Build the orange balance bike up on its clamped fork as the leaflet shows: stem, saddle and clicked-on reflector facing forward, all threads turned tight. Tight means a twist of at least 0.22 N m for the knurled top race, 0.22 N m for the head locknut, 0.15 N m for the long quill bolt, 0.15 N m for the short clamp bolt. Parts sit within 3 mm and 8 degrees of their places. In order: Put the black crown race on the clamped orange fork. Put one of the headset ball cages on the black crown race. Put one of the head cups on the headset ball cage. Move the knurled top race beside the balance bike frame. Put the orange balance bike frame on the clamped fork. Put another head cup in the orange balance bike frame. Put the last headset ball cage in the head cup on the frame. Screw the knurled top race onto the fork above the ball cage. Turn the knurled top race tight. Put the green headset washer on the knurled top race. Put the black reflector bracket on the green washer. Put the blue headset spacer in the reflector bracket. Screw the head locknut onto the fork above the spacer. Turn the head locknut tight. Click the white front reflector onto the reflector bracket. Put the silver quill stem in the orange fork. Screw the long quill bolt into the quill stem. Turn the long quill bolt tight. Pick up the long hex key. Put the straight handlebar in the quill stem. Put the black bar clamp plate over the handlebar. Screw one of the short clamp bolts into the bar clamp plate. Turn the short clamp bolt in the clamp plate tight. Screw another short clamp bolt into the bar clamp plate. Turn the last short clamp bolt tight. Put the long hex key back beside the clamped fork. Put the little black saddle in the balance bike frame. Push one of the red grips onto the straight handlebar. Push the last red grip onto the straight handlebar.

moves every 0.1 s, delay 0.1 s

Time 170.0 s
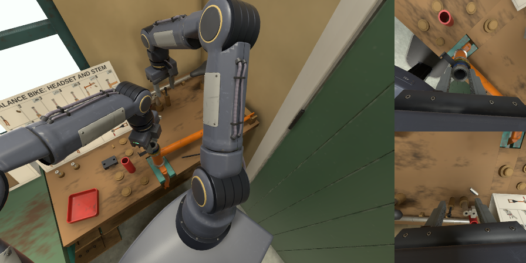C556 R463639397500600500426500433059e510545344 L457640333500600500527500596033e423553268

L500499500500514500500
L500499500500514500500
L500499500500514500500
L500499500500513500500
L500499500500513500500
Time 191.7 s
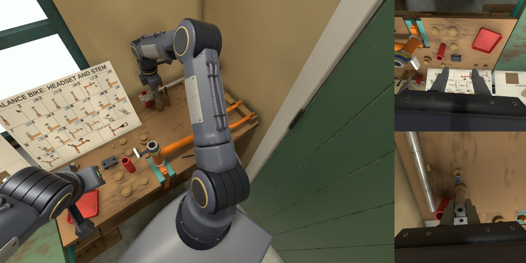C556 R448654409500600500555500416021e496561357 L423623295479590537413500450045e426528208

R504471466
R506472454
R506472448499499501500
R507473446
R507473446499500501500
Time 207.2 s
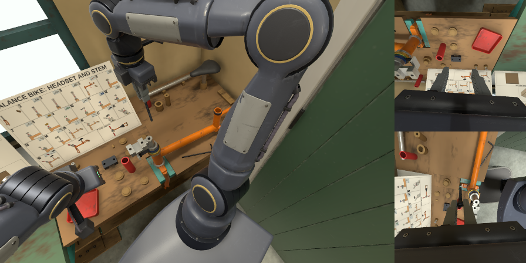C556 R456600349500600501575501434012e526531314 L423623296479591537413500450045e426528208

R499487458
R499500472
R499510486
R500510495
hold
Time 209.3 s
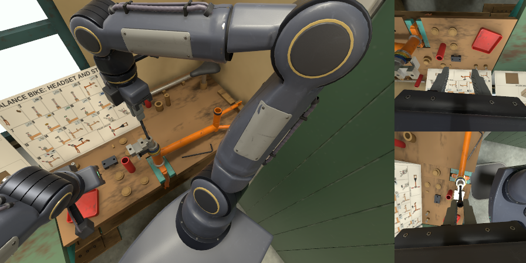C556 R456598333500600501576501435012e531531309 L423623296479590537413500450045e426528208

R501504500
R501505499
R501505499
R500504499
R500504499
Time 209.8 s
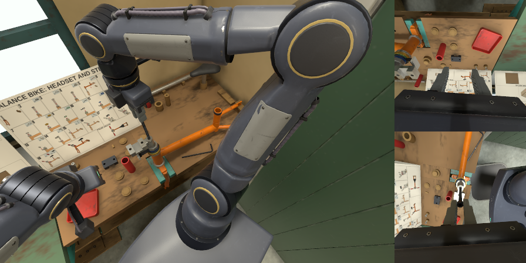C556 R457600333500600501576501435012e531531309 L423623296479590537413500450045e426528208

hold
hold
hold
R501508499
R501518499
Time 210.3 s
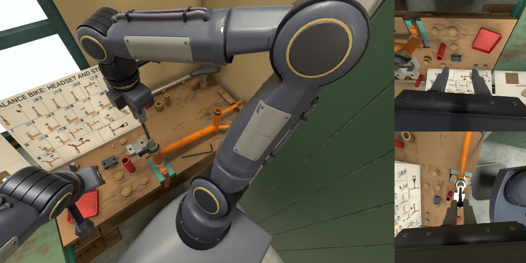C556 R457601333500600501576501435012e531531309 L423623296479590537413500450045e426528208

R501522499
R501522499
R501522499
R501521499
R500521499
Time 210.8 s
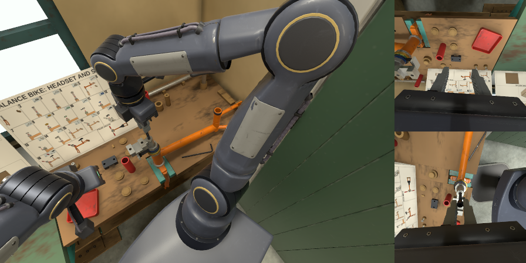C556 R457613333500600501576501435012e529531311 L423623296479590537413500450045e426528208

R500522499
R501520500
R501516500
R501509499
hold
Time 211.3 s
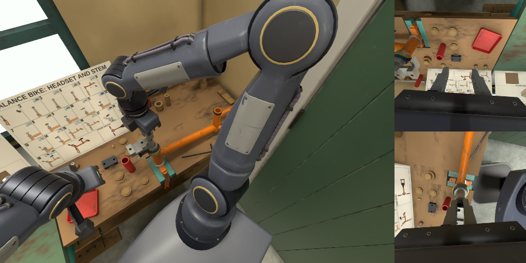C556 R457625333500600501576501435012e525531314 L423623296479590537413500450045e426528208

hold
hold
R500500499
R500502499
R501503499
R501503499
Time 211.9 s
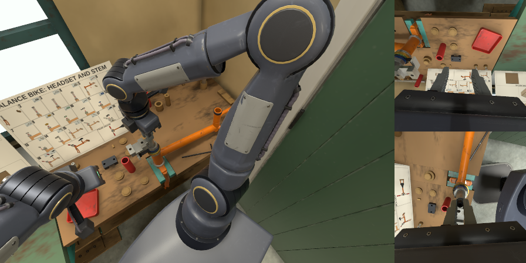C556 R457625333500600501576501435012e525531315 L423623296479590537413500450045e426528208

R500502499
R501499499
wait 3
R500499499
hold
R500499499500504500500
R500499499500522500500
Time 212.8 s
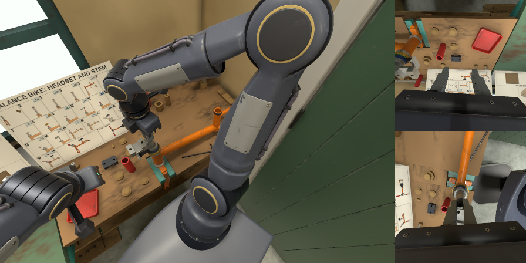C556 R457626333500600501576501435012e524531315 L423623296479590537413500450045e426528208

R500499499500540500500
R500499499500548500500
R500499499500551500500
R500499499500552500500
R500499499500552500500
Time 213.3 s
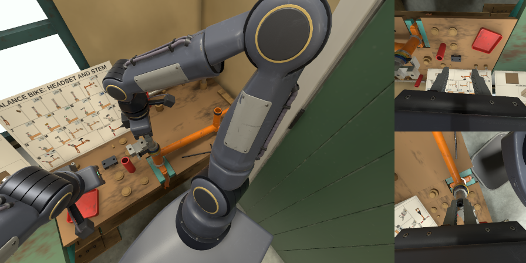C556 R457626333501600501526501404012e524531315 L423623296479590537413500450045e426528208

R500499499500552500500
R500499499500552500500
R500499499500552500500
R500499499500551501500
R500499499500550501500
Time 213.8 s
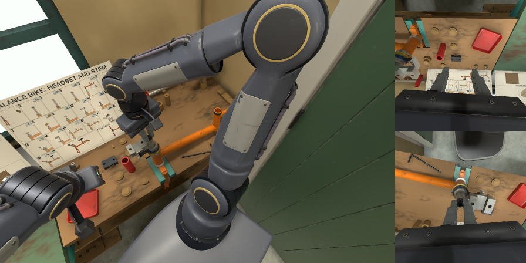C556 R457626333501600500435501424012e523531315 L423623296479590537413500450045e426528208

R500499499500551500500
R500499499500551500500
R500499499500551500500
R500499499500551500500
R500499499501551500500
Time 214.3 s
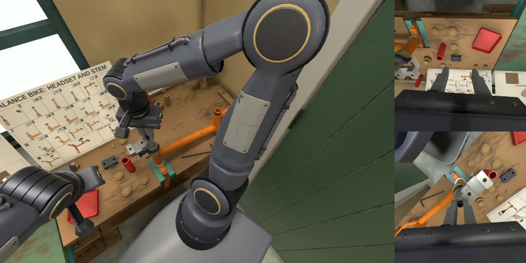C556 R457626333501600499402501518012e523531315 L423623296479590537413500450045e426528208

R500499499501552500500
R500499499500552501500
R500499499500551501500
R500499499500548500510
R500499499500531500508
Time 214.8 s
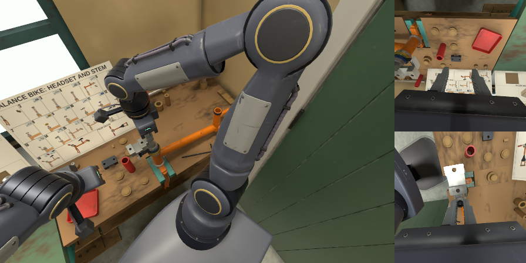C556 R457626333500600499458501591012e524531315 L423623296479590537413500450045e426528208

hold
hold
R501500499501496500500
R501499499500478500500
R500499499500459500500
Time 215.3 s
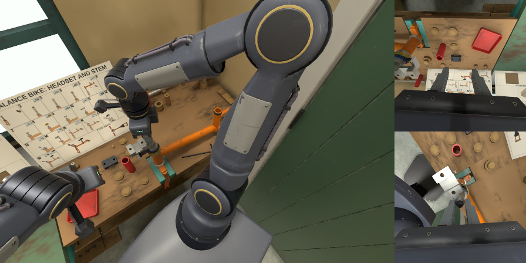C556 R457626333500600499484501599020e524531315 L423623296479590537413500450045e426528208

R500499499500451500500
R501499499500449500500
R501499499500448500500
R501499499500447500500
R500500499500449500500
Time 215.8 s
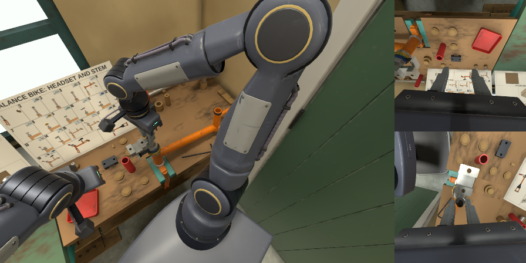C556 R457626333500600499413501550020e524531315 L423623296479590537413500450045e426528208

R500500499500448500500
R501499499500448500500
R501499499500448500500
R501499499500448500500
R500500499501449500500
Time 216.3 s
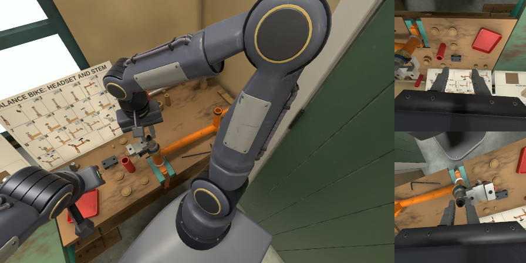C556 R457626333501600499406500466020e524531315 L423623296479590537413500450045e426528208

R500499499501449500500
R501499499500449500500
R501499500500448500500
R500500499500448500500
R500500499500448499500
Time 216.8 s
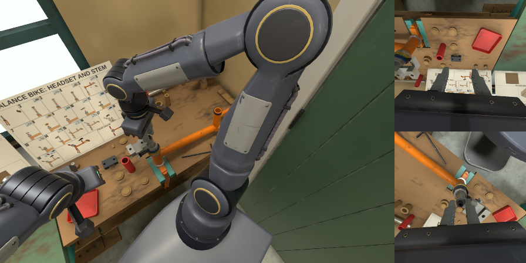C556 R457626333501600500474500404020e524531315 L423623296479590537413500450045e426528208

R501499499500449499500
R501499499500449500500
R501499499500448501500
R500500499500449500500
R500500499500448500500
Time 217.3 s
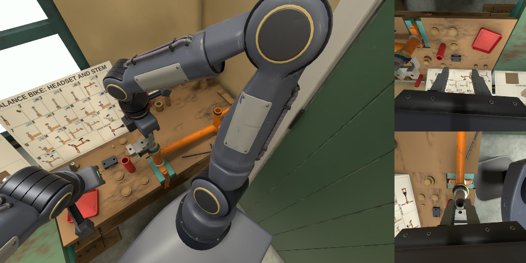C556 R457626333500600501565500424020e524531315 L423623296479590537413500450045e426528208

R500499499500449500500
R501499499500449500500
R501499499500448500500
R501499499500449500500
R500499499500448500500
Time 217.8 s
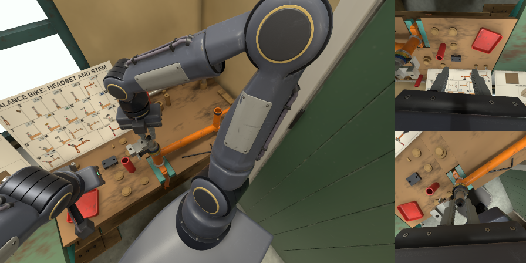C556 R457626333500600500598500519020e524531315 L423623296479590537413500450045e426528208

R500500499500452500480
R501500499500469500500
hold
R500499499500498501500
hold
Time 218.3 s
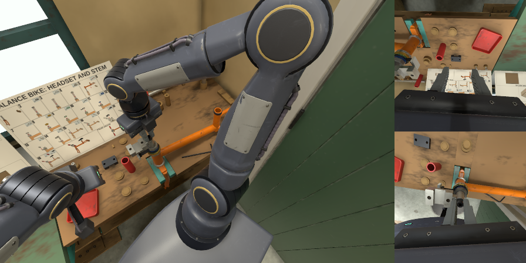C556 R457626333500600500566500575012e524531315 L423623296479590537413500450045e426528208

hold
R500499499500522500500
R500499499500543500500
R500499499500552500500
R500499499500552500500
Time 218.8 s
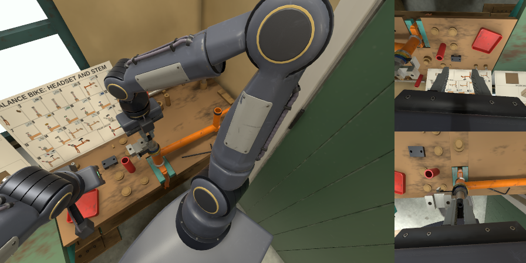C556 R457626333500600500580500560012e524531315 L423623296479590537413500450045e426528208

R500499499500551500500
R500499499500551500500
R500499499500553500500
R500499499500551500500
R500499499500552500500
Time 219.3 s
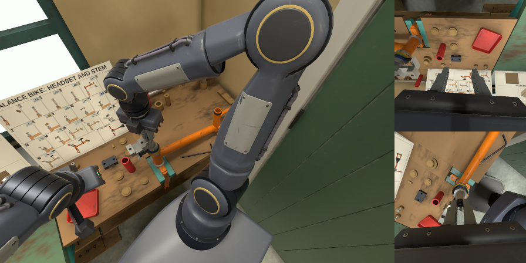C556 R457626333500600500592500460012e524531315 L423623296479590537413500450045e426528208

R500499499500552500500
R500499499500553500500
R500499499500552500500
R500499499500552500500
R500499499500552500500
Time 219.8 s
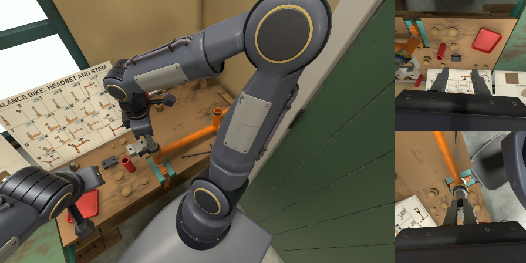C556 R457626333501600500519500402012e524531315 L423623296479590537413500450045e426528208

R500499499500552500500
R500499499500552500500
R500499499500553500500
R500499499500552500500
R500499499500552500500
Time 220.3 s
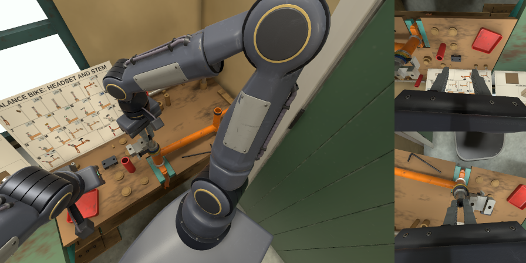C556 R457626333501600500437500422012e523531315 L423623296479590537413500450045e426528208

R500499499501553500500
R500499499501552500500
R500499499500551500500
R500499499500552500500
R500499499500552500500
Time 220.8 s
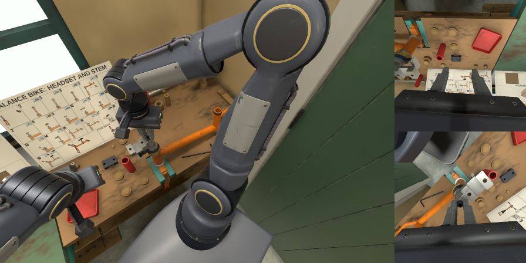C556 R457626333501600499402501518012e523531315 L423623296479590537413500450045e426528208

R500499499500553501500
R500499499500551501500
R500499499501552500500
R500499499501549500510
R500499499500529500508
